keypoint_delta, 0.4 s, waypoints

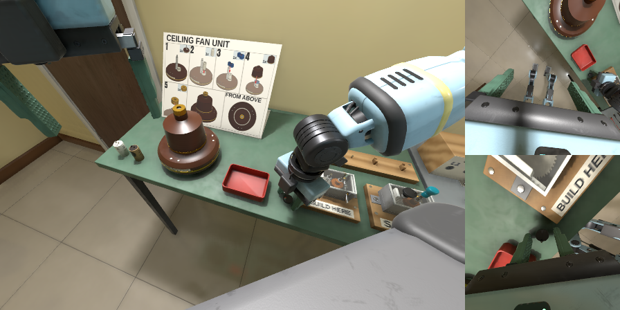R 149 419 218, -1 100 0, 49 0 -87, 44. L -162 130 181, 0 100 0, 95 0 30, 110. Base. Camera 440, 0 75 66, 100 0 0

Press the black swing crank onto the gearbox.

R500500500522500462479500539 L500500500 B500500500
